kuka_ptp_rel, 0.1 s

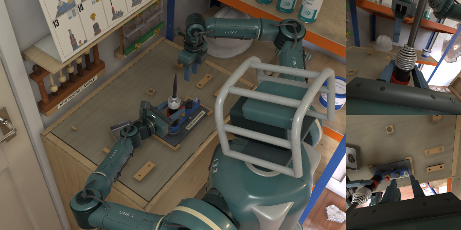R joints 115 59 -107 100 -76 93 38, 453 -309 1074, -1 0 -100, 2 -100 0, 36. L joints 74 16 -95 87 -3 23 75, 424 -185 1029, -10 -99 -9, -99 10 0, 46. Torso joints 419. Base. Camera -122 599 2101, 38 -53 -76, -79 -61 4

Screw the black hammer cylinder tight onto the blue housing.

L: PTP_REL {A1 -4.36, A2 0.17, A3 3.11, A4 5.03, A5 -1.17, A6 -12.39, A7 -1.98}
